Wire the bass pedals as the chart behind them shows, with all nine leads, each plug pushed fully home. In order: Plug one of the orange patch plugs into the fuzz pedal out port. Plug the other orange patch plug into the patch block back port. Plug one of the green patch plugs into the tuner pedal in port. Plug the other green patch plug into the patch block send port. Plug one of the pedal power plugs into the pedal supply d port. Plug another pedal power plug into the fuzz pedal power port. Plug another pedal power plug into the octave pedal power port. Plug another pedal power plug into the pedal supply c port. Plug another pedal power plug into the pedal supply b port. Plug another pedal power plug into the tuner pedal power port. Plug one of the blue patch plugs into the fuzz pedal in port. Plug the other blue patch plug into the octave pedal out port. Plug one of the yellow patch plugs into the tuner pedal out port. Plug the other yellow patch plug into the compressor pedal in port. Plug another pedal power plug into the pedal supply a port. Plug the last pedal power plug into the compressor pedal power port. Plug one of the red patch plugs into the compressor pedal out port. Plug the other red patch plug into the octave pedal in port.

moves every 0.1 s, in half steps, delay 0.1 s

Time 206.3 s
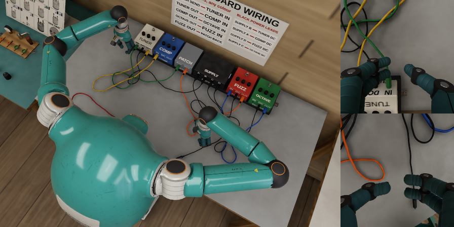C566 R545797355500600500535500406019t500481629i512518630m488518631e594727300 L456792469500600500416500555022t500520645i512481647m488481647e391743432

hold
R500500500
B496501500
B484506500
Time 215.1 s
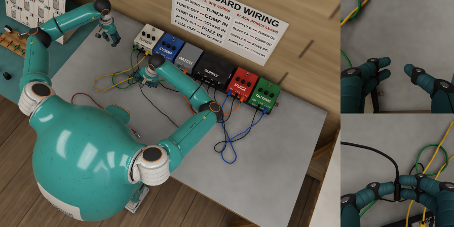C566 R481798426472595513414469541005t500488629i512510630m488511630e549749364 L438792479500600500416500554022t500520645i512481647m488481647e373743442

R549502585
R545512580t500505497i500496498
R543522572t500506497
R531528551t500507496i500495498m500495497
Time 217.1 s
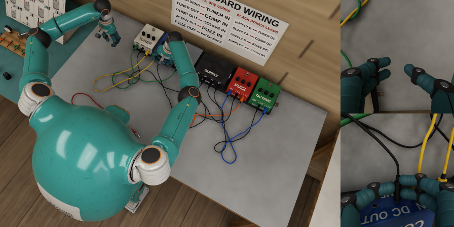C566 R499806459473595513413470538005t500488629i512511630m488511630e529746378 L438792479500600500416500554022t500520645i512481647m488481647e373743442

hold
R504500503
R502500499
hold
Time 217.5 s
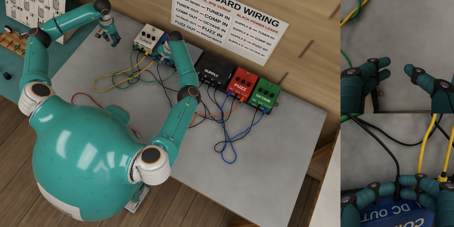C566 R499805460473595514413470538005t500489629i512510630m488511630e528746379 L438792479500600500416500554022t500520645i512481647m488481647e373743442

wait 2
Rt500505497i500495498m500496498
Rt500500498i500500499m500500499
Rt500494500i500505500m500505500
Rt500493500i500507500m500506500
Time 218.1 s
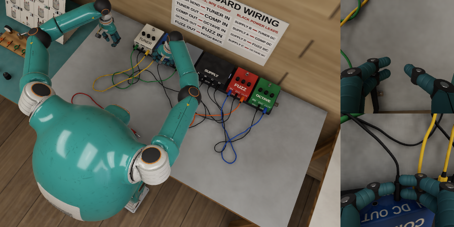C566 R499805460473595514413470539006t500488629i512511630m488512630e529746378 L438792479500600500416500554022t500520645i512481647m488481647e373743442

Rt500493502i500507501m500506501
Rt500497501
R499500498t500499500i500502500m500501500
hold
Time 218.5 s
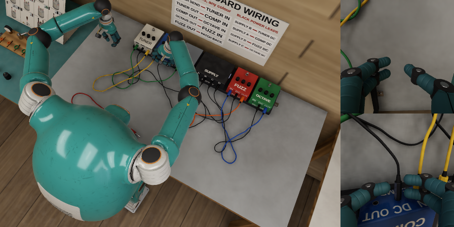C566 R499806460473595514413470539019t500481630i512518631m488518630e529746378 L438792479500600500416500554022t500520645i512481647m488481647e373743442

hold
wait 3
R500490500
R499470498
R490446487495500491500 L504500491500506500500
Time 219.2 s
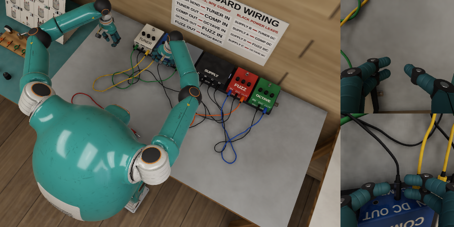C566 R499804460473595514413470539019t500481629i512518631m488517630e529746378 L438792479500600500416500554022t500520645i512481647m488481647e373744442

R477430467486500476500e501444511 L512500473500516500500
R482432448483500466500 L521500447500528500500
R507448434482500464500 L530500426500542500500
R543470433485500474500 L537500411498552501500
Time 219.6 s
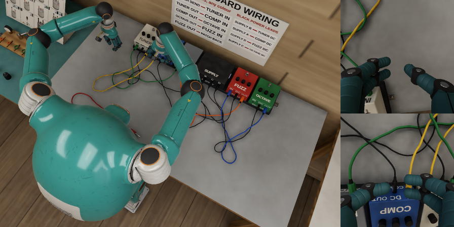C566 R497791451491599505409490540019t500481629i512518631m488517630e531736379 L441792471500600501425500567022t500520645i512481647m488481647e373744442

R574486440491500489500 L543500405498554501500
R592498444 L544500402500556500500e519498505
R595500445 L542500403500556500500e524488507
R593500446 L540500404498556501500e533494507
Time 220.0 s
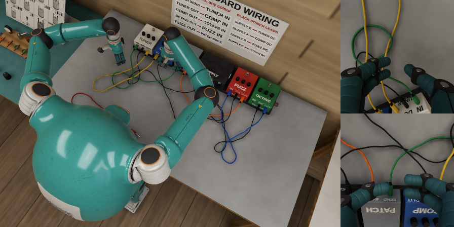C566 R513788438499600500409499541019t500481629i512518631m488517630e543734372 L450792451500600501459499591022t500520645i512481647m488481647e375745443

R593500446 L541500401498556501500e544504505
R593504446 L541502401498556501500e551498508
R593500446 L542500403498556501500e557486507
R592500447 L541500406498554501500e565492505
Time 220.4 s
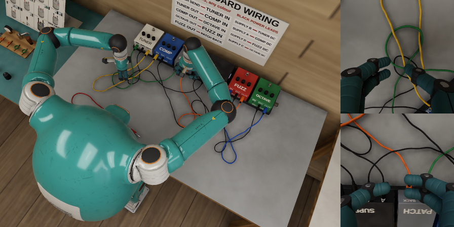C566 R533788426499600500409499541019t500481629i512518631m488517630e558734358 L459792430500600501499499600022t500520645i512481647m488481647e384744444

R591498449 L542500403498554501500
R578504454 L540504404498554501500
R558498468 L541498409499554498500e578482496
R533498481499500498500 L532500422497546499500e568474494
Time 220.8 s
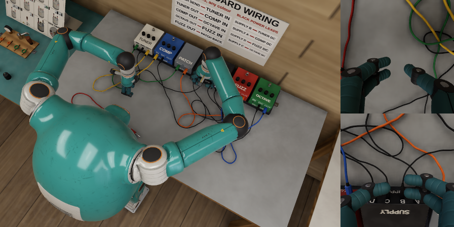C566 R551788416499600500409499541019t500481629i512518631m488517630e567733344 L468792409500600501539500592022t500520645i512481647m488481647e400744444

L523500443498532501500e552488491
R502502499 L515500466500520500500
L507500487
hold
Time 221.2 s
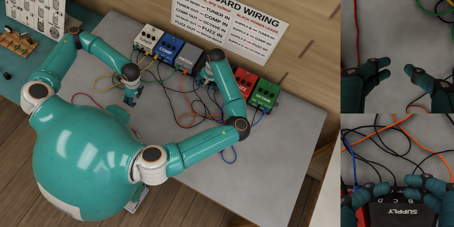C566 R554788415500600500409500541019t500481629i512518631m488517630e569732341 L472792398500600501559500581022t500520645i512481647m488481647e412741443

hold
hold
B496498500
L500500500 B485494500
B470489500
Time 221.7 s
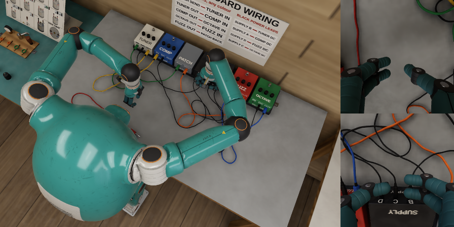C566 R553788414500600500409500541019t500481629i512518631m488517630e569732341 L472792398500600500558500581022t500520645i512481647m488481647e412741442

B458484499
B453482499
B455483499
B464486500
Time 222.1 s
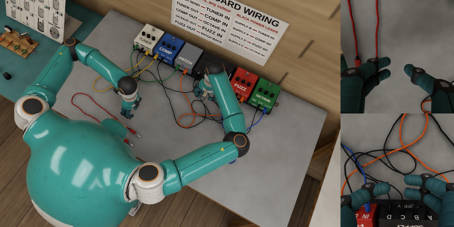C566 R551788397500600500409500541019t500481629i512518631m488517630e566732324 L470792380500600500559500581022t500520645i512481647m488481647e410741425

B479492500
hold
hold
hold
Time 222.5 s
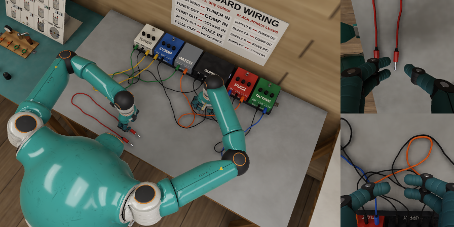C566 R549788385500600500409500541019t500481629i512518631m488517630e564732312 L468792368500600501559499581022t500520645i512481647m488481647e408741414

hold
hold
hold
hold
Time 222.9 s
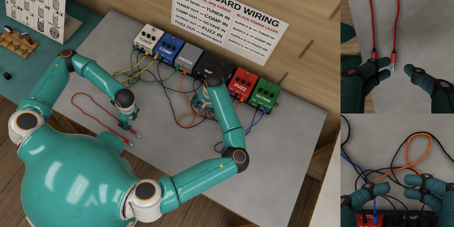C566 R549788386500600500409500541019t500481629i512518631m488517630e564732313 L468792370500600500559500581022t500520645i512481647m488481647e408741415

hold
hold
hold
L500516496
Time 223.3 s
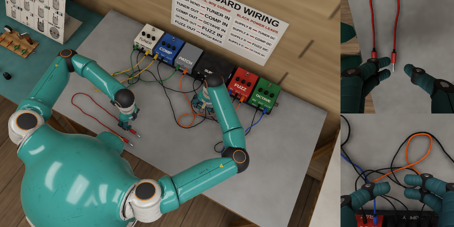C566 R549788386500600500409500541019t500481629i512518631m488517630e564732313 L468792370500600500559500581022t500520645i512481647m488481647e408741415

L501536493
L500558488
L499570487
L499570489
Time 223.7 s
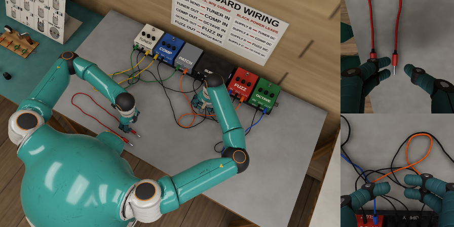C566 R549788386500600500409500541019t500481629i512518631m488517630e564732313 L468799368500600500559500581022t500520645i512481647m488481647e408745414

L500560496
L500542500
L498526501
L500512500
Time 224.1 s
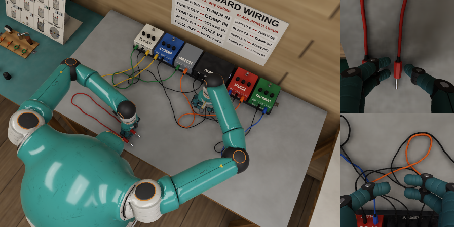C566 R549788386500600500409500541019t500481629i512518631m488517630e564732313 L468812367500600500558500581022t500520645i512481647m488481647e408753412

hold
hold
Lm500499501
Rm500501501 L500508500500500500500
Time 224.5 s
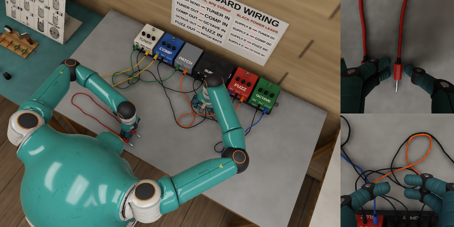C566 R549788386500600500409500541019t500481629i512518631m488517630e564732313 L468812367500600500559500581021t500520645i512482646m488482646e407753412

Rt500494506i500506506m500507506 Lm500498501
Rt500477516i500523516m500524516 Li500499501
Rt500459518i500543517m500543517 Lt500499501
Rt500456510i500548509m500548509
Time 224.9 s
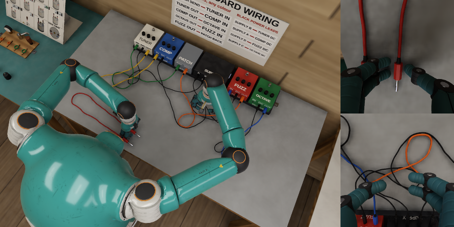C566 R549788386500600500409500541046t500468641i512531642m488532642e564732313 L468812367500600500559500581021t500520645i512482646m488482646e407753412

Rt500469502
Rt500481497i500517497m500517497
Lm500498501
hold
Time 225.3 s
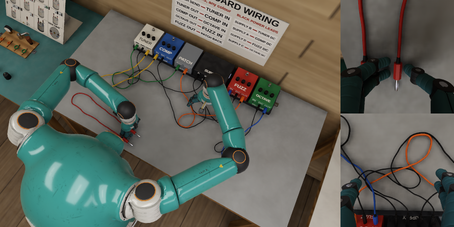C566 R549788386500600500409500541126t500428646i512572647m488573647e564732313 L468812367500600500559499581021t500519646i512481647m488481646e407753412

Rt500503500i500496500m500496500 Lt500495500i500504500m500503501
R505500497t500512500i500487500m500487500 L500506500t500494500i500505500m500504500
R509500495t500512500 L500504500m500505500
Rt500510500i500488500m500489500 Lt500494500i500505500m500505500
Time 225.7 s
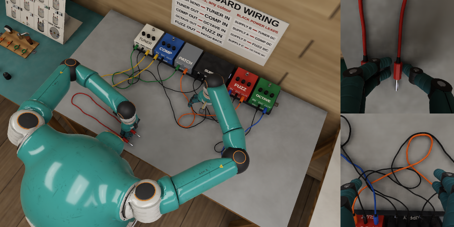C566 R550788386500600500409500541114t500434646i512565647m488565647e564732313 L468812367501600500559499581015t500516646i512484647m488483647e407753412

Rt500507500i500488500m500489500 L497504499t500494500i500505500m500505500
Rt500505500i500488500m500488500 Lt500499500i500505500m500505500
Rt500505499i500488500m500488500 Lt500494497i500503498m500503498
Rt500506499i500488500m500488500 Lt500486493i500508496m500508496
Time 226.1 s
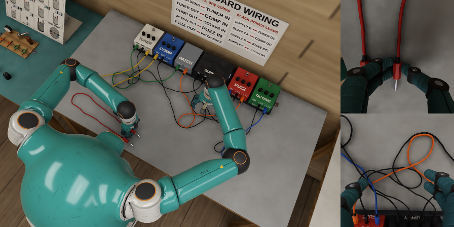C566 R550788386500600500409500541091t500443646i512551647m488551647e565732312 L468812367501600501559499581011t500515647i512487647m488487647e407753412

Rt500508500i500488500m500488500 Lt500479489i500513494m500513494
Rt500509500i500488500m500488500 Lt500479490i500515494m500514494
Rt500509500i500488500m500488500 L499498498
Rt500509500i500488500m500488500 L499482498t500481491
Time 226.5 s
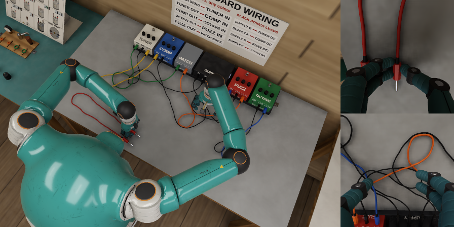C566 R550788386500600500409500541068t500452646i512537647m488538647e565732312 L468812367500600500559499581008t500512645i512488646m488487646e407753412

Rt500509500i500488500m500488500 L500460500t500484492i500513494m500512495
Rt500511500i500488500m500488500 L500434504500496500500t500487495i500511496m500510497
Rt500512500i500495500m500495500 L504420511500486500500
Rt500512500i500495500m500495500 L514434533500454500500m500510496
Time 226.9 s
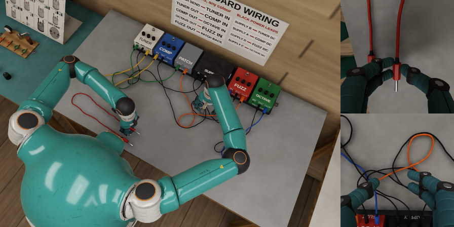C566 R550788386500600500409500541043t500463646i512523647m488524647e565732312 L468802368500600500557499582008t500513645i512487646m488487646e408749413

Rt500512500i500496500m500496500 L521460557498420501500
Rt500503500i500498500m500498500 L525484569498402501500
Rt500505498i500494498m500493498 L527496572500398500500t500485493i500512495m500511496
Rt500504500i500499500m500499500 L530500577502398499500
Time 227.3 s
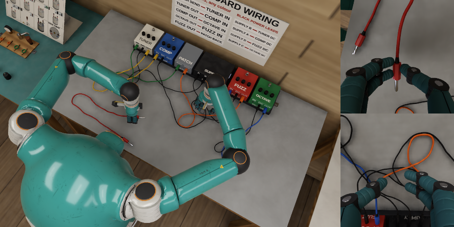C566 R550788386500600500409500541029t500474646i512520647m488520647e565732312 L473794380500600499501501600008t500513645i512487647m488487646e407744414

Rt500506499i500496499m500496499 L531500584502398499500t500484492i500513494m500512495
Rt500512497i500492498m500493498 L533500592502406499500t500482491i500515493m500514494
Rt500502500i500501500m500501500 L536500597502418499500t500483492i500514494m500513494
Rm500503501 L535500595502438499500t500486494i500512496m500511496
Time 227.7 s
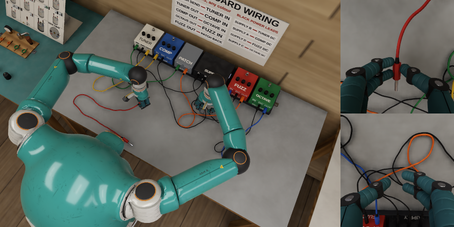C566 R550788386500600500409500541014t500483644i512514645m488514645e565732312 L480794398500600500435500576008t500512645i512487646m488487646e406745414

Rt500496502 L533500587501458497500t500484493i500513495m500512495
Ri500503501 L526498566501476497500t500482491i500515493m500514494
L517498546502488499500t500481491i500516493
L508500523
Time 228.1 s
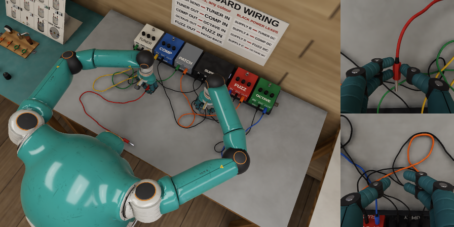C566 R550788386500600500409500541021t500480645i512518646m488518646e565732312 L486794415500600499416501554008t500512645i512487646m488487646e410743414

Lt500487494i500511495m500510496
hold
hold
B501500500
